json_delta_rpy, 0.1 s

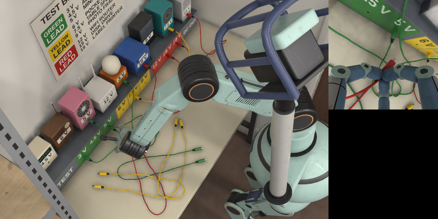R 486 281 80, 51 -31 -81, -15 -95 27, 2, tips 0 -10 133, 6 4 129, -8 6 133. Base. Camera -164 806 1541, 34 -41 -84, -83 -55 -7

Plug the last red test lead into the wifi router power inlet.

{"arm": {"position": {"x": 4.2, "y": -12.6, "z": 14.8}, "rotation": {"roll": 0.3, "pitch": -1.1, "yaw": 3.9}, "grip": 0.00}}
